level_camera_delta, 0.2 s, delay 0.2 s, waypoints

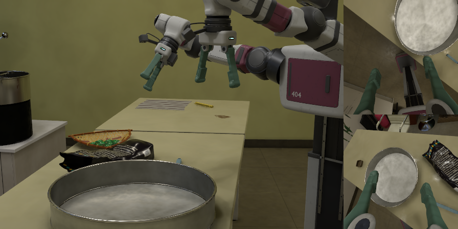R -79 213 1470, -49 78 -39, 2 46 89, 100. L 111 164 1144, 0 100 0, -67 0 74, 100. Camera 567, 0 21 98, 100 1 0

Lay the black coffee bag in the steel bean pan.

R436599588524527501500 L499500500500500500500
